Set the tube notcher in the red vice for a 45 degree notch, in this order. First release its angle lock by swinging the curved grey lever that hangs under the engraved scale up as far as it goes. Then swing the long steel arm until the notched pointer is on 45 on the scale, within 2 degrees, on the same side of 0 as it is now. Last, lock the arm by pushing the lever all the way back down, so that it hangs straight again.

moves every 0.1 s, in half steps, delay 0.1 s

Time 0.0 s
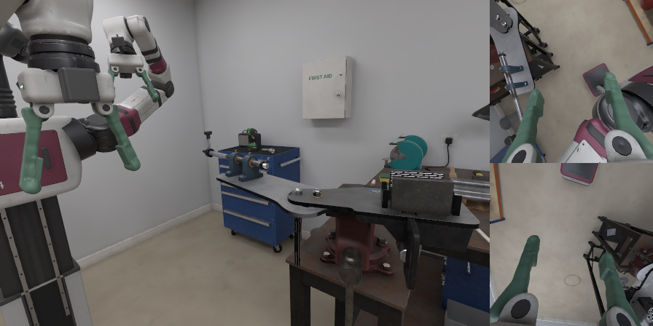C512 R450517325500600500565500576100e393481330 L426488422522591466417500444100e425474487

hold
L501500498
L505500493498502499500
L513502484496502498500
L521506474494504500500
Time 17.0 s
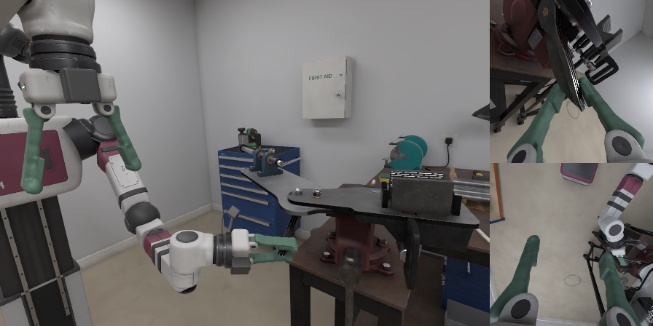C512 R450518325500600500565500576100e393481330 L523573365598513512518413453026e428566401

L501514503528510505500
L503520508536512508500
L503522508538514507500
L504522510539516505500
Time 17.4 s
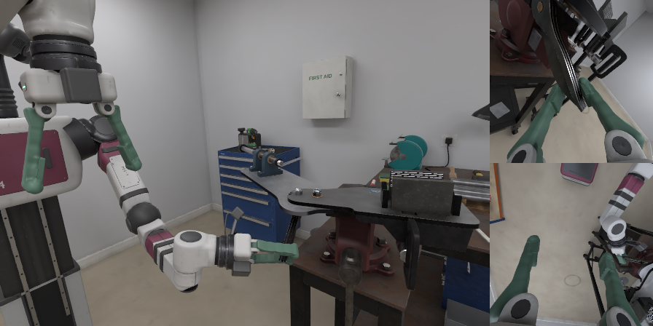C512 R450518325500600500565500576100e393482330 L524577366598518509519424438025e428568403

L504522510539518505500
L505520513539520505500
L505520513538522507500
L507520516539522505500
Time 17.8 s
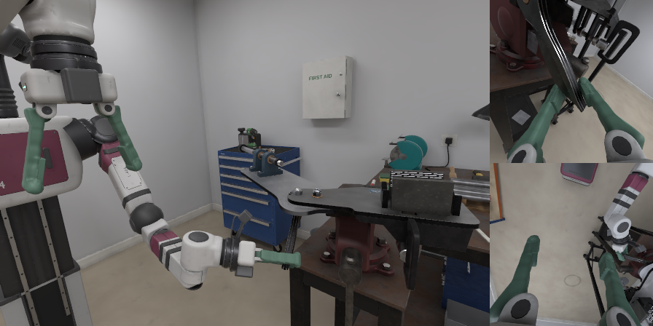C512 R450518325500600500565500576100e393482330 L526583370597522503516443419026e428569407

L506520518539522505500
L507518520539522505500
L506518522539524505500
L506516522539524505500
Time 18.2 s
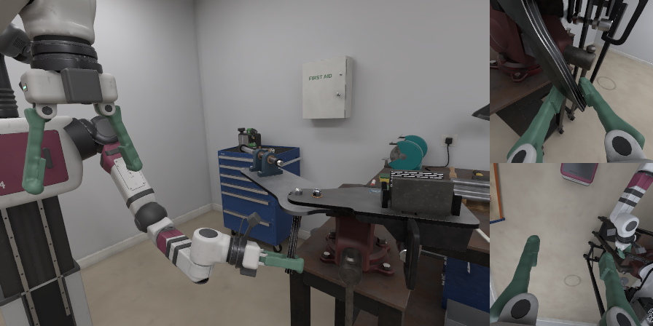C512 R450518325500600500565500576100e393482330 L529588374596527497507465407027e429571412

L505516524539524505500
L506514526537524504500
L507512531540524503500
L507510535540522501500
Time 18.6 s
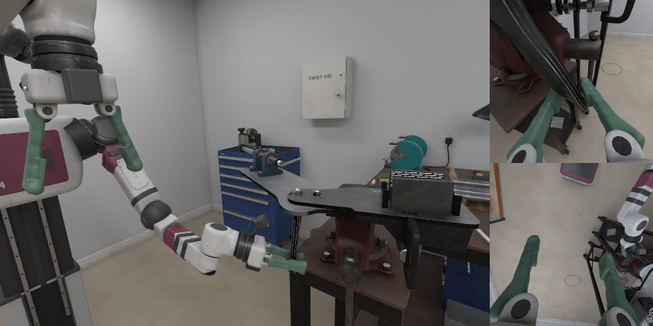C512 R450518325500600500565500576100e393482330 L532592380594532490494487401028e430572418

L508508538542518498500
L509506542543516496500
L508506544544514499500
L509504547544512499500
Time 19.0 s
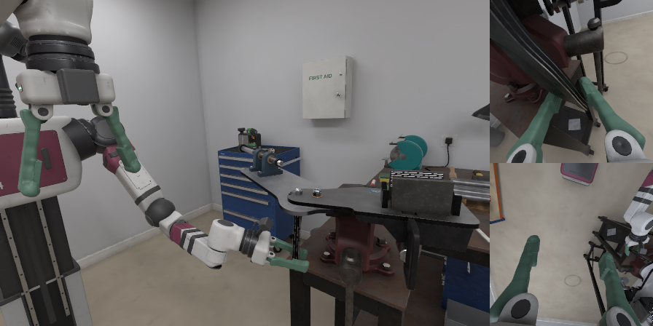C512 R450518324500600500565500576100e393481330 L535593385594532486482509402031e432572424

Re496484509 L508502549544512499500
L506502548544512499500
R495494513 L503502545542510498500
Re502508496 L501502539
